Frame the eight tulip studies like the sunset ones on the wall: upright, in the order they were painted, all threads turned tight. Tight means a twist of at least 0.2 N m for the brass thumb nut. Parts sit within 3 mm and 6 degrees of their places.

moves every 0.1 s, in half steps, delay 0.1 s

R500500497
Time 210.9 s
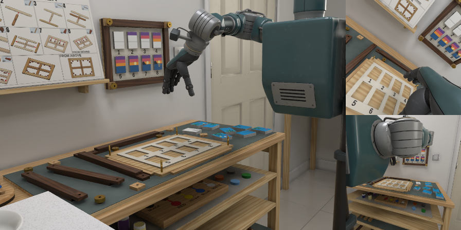C511 R505532500500600500432500573096t515488623i521606624m504606625r487607622l472604602e569479550

hold
Ri501500500r500489501l500498501
Ri502500500m501500500r500458494l502476507
Rm502500500r502437467l506446496
Rm502500500r503452448l507440467
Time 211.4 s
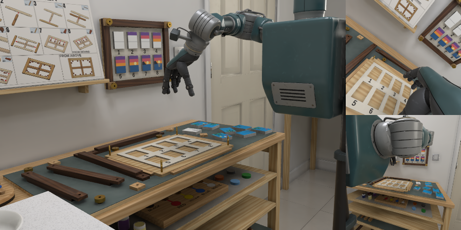C511 R505532501500600500432500573096t515488623i523605624m505606625r487574619l473587608e569479550

Ri501500500l505464455
Rl501491466
Rl500501485
Rr500500498l500501496
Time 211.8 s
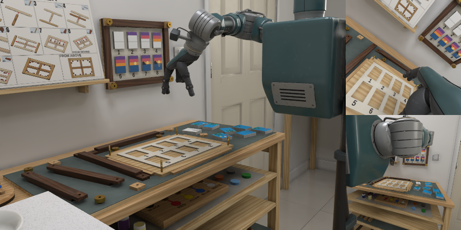C511 R505532501500600500432500573096t515488623i524605624m506606625r490540571l479538563e569479550

Rr500500496l500501498
R502502493497502500500r500501497
R504508486489502499500r500500498e505500503
R509512480480504498500r500500499e511500507
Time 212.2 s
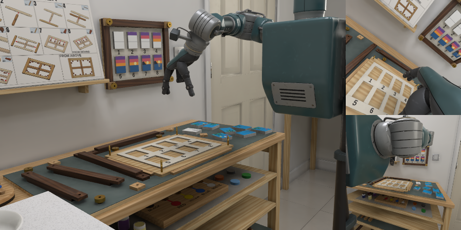C511 R505532500500600498432502574096t515488623i524605624m506606625r490540567l478539560e569479550

R512514474473508496500e513502510
R516518466465512495500e515506511
R517518457455514493500e517510514
R520514449448518491500e523510518
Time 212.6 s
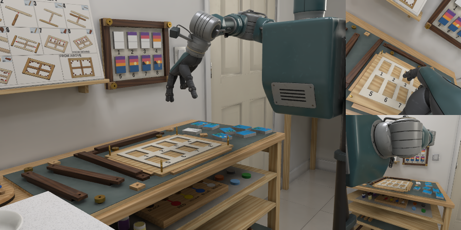C511 R508536493502597476438520576096t515488623i524605624m506606625r490540566l478539560e571479552

R522508442441524489500e525510518
R523500437434532487500e529510520
R522486432428538485500e532512520
R519472432422544482500e536512522
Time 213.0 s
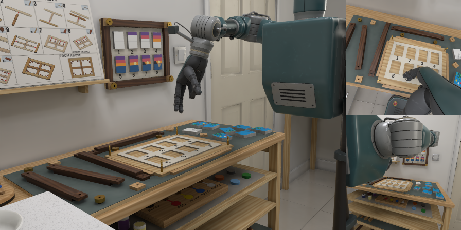C511 R512536480501577436456557569096t515488623i524605624m506606625r490540566l478539560e576481555

R511458436417550475500e538516523
R502442443412556469500e543512524
R493428457407562466500e544518521
R479416475404568460500e548520523
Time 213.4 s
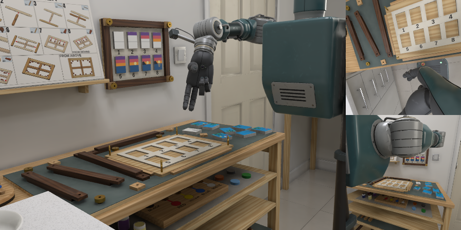C511 R513524466479529407491594532096t515488623i524605624m506606625r490540566l478539560e584483560

R467410498400572456500e549522521
R455410524399574451500e549520519
R447416552397576448500e551522517
R443428579394578445500e553522516
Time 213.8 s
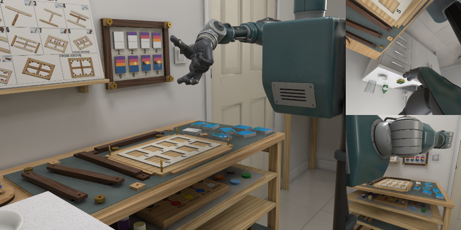C511 R504504469433482428521588458096t515488623i524605624m506606625r490540566l478539560e593486564

R444446604393578444500e554522515
R450470625392578442500
R460496640393578444500
R477520647394576445500
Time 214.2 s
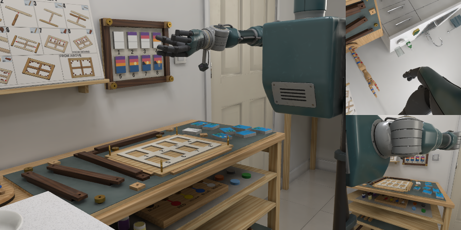C511 R492495495401487493503524403096t515488623i524605624m506606625r490540566l478539560e604489566

R494542646397576448500
R512562639401576450500
R530578629405574452500
R545586613412572454500
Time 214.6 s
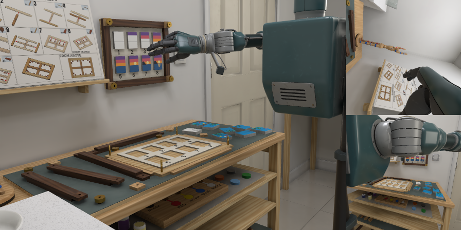C511 R492507527415538538449464422096t515488623i524605624m506606625r490540566l478539560e615492568

R559590596420570457500
R570590577427568459500
R577588558434564461500
R579580541442560465500
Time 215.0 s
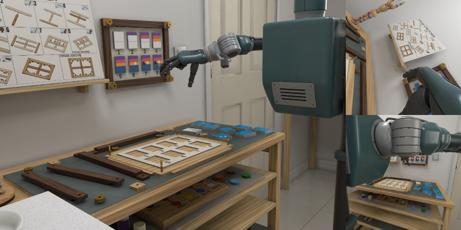C511 R506528547454581536411457483096t515488623i524605624m506606625r490540566l478539560e624495567

R578572528449554467500
R574560519457548471500
R566550510464542473500
R557540502471534477500
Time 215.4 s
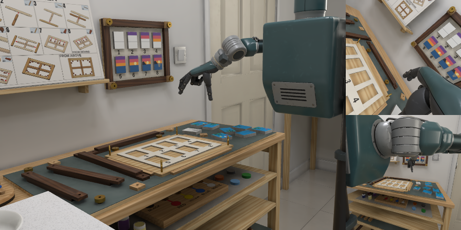C511 R524543552485598515407481530096t515488623i524605624m506606625r490540566l478539560e631497567

R547530497477526482500
R537522498483520486500
R524512498489514491500
R510506497
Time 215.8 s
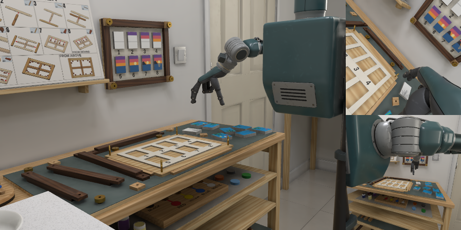C511 R534549552498600501413498549096t515488623i524605624m506606625r490540566l478539560e635498566

R502500496500502497500
hold
hold
hold
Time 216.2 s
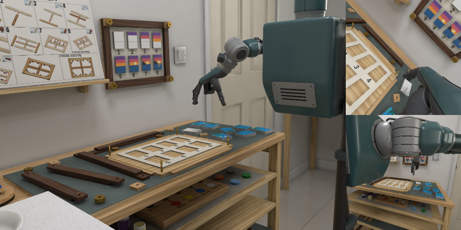C511 R534549552500600500414500550096t515488623i524605624m506606625r490540566l478539560e635498566

hold
hold
R501498494
hold
R499498496
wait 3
R500490497e504488499
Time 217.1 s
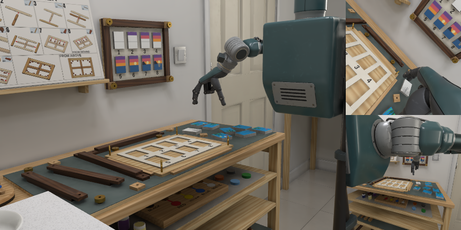C511 R534549551500600500414500550096t515488623i524605624m506606625r490540566l478539560e634498566

R500474497e504472499
R500458497e504462499
R499452496e503458500
R500452497e502456499
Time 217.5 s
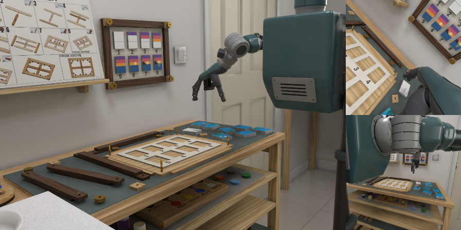C511 R534544551500600500414500550096t515488623i524605624m506606625r490540566l478539560e634493566

R500460497e503460500
R500476497e506472501
hold
hold
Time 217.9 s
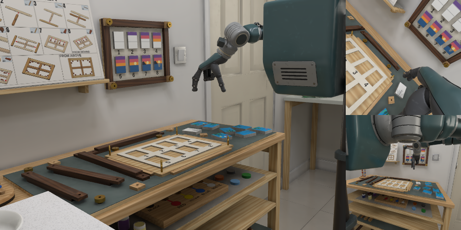C511 R534536551500600500414500550096t515488623i524605624m506606625r490540566l478539560e634485566

hold
hold
hold
B503497502
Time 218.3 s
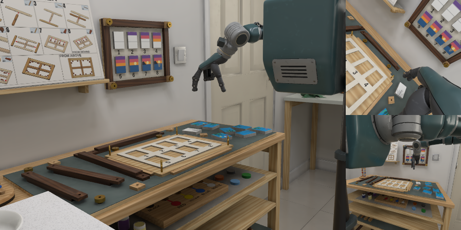C511 R534536551500600500414500550096t515488623i524605624m506606625r490540566l478539560e634485566

B510487507
B521475514
B528467519
B529466519
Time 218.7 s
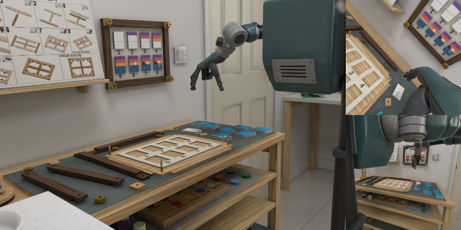C511 R533536557500600501412500548096t515488623i524605624m506606625r490540566l478539560e633485573

B523473515
B513486508
hold
hold
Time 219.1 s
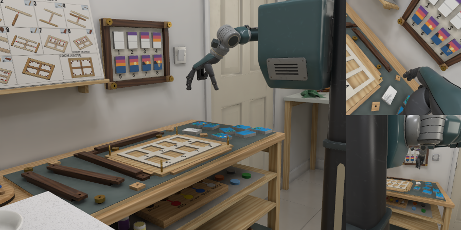C511 R530537570500600500411500545096t515488623i524605624m506606625r490540566l478539560e628484589

hold
hold
hold
hold
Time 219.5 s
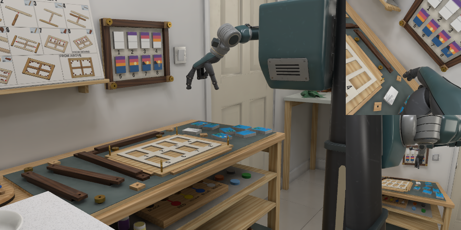C511 R530536567500600500411500545096t515488623i524605624m506606625r490540566l478539560e629485588

hold
hold
hold
hold
R495512504t500504501i500493501m500496500
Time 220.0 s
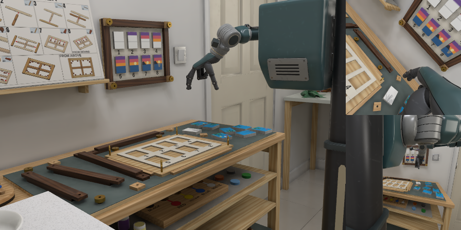C511 R530536568500600500411500545096t515488623i524605624m506606625r490540566l478539560e629485589

R491530512500502500500t500509501i500492501m500491500
R485554523500506500500t500508501i500493500m500488500
R478574534500508500500t500506500i500495500m500495500
R472584543500508500500i500499500
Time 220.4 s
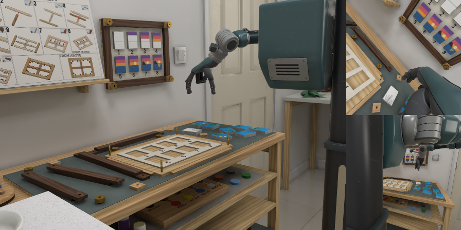C511 R528542571500600500412500547086t515496624i524597625m506597625r490540566l478539560e627487589

R470586547500510500500t500508501i500496501m500497500r500500499l501500499e472530503
R470584544501510502500t500502500i500498500m500498500l501500500
R473582537501508502500t500506500i500497500m500498500l500500499
R483576527t500498500i500500499l500499500
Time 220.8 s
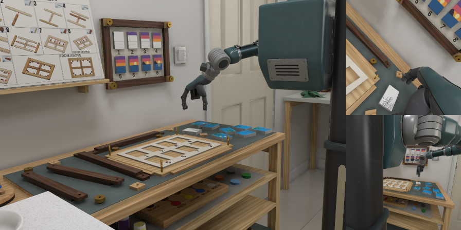C511 R522560580500600499415501552076t515502625i524593626m506594625r490540566l479539559e621494590

R490566517502504499500i500501500
R495546506t500497500r500500501
R497528500
R500512497501500502500l500501500
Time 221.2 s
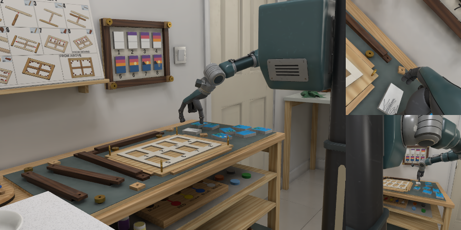C511 R519574585501600500416501555078t515500625i524593625m506594625r490540566l479538559e617501589

R500504497
hold
hold
R499504496
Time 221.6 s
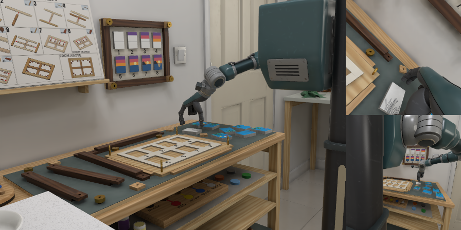C511 R519576585500600500416500555078t515500625i524593625m506594625r490540566l479539559e617502589

R499512496
R499518496
R499522496
R499522496e494504499
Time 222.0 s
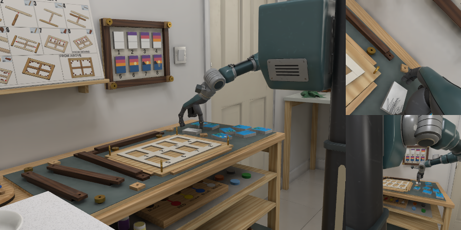C511 R519579585500600500416500555078t515500625i524593625m506594625r490540566l479539559e616503589

R502522496
R500514497500500500500
R500510497
R499502498
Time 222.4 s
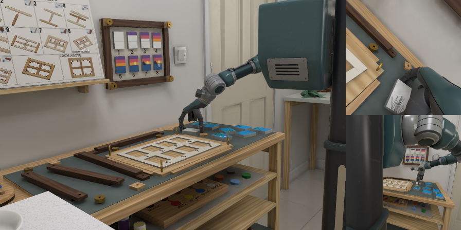C511 R519583584500600500416501555078t515500625i524593626m506594625r490540566l479539559e615505589

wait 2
Rt500504500i500496500m500495500
hold
Rt500504500i500496500m500495500
Rt500504500i500496500m500495500
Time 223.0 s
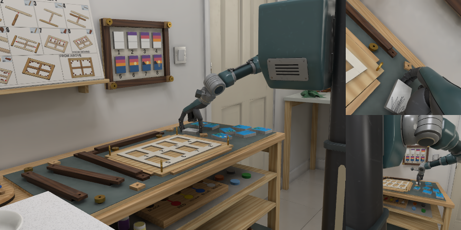C511 R519584584500600500416501555072t515503625i524590625m506590625r490540566l479539559e615505589

Rt500504500i500495500m500495500
Rt500499500m501500500
Rt500503500i500499500m500499500r500500499
Rt500508500i500499500m500497499r500500498l500500499
